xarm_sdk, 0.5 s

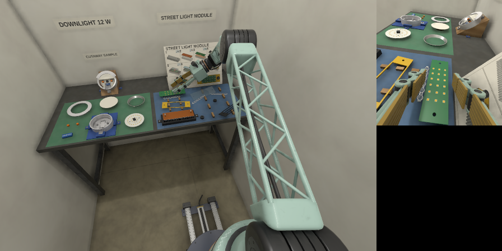R 1053 75 56, 0 84 -54, 100 0 0, 68. Camera 57 193 755, 65 -14 -74, -21 -98 0
arm.set_servo_cartesian([1053.3, 74.6, 56.3, 179.9, -57.0, 90.1])
arm.set_gripper_position(327)

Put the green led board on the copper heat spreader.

arm.set_servo_cartesian([1052.6, 85.4, 38.3, 179.9, -57.0, 89.6])
